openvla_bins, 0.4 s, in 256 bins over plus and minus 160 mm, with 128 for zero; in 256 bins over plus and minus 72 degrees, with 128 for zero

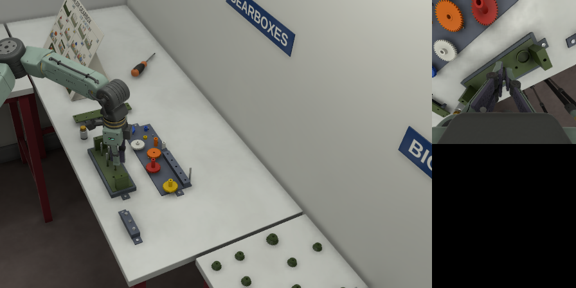R -304 46 1504, -9 74 67, -10 66 -75, 4. Base. Camera 1921, 9 -75 -66

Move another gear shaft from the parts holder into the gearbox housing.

129 123 124 128 128 128 34 128 128 128
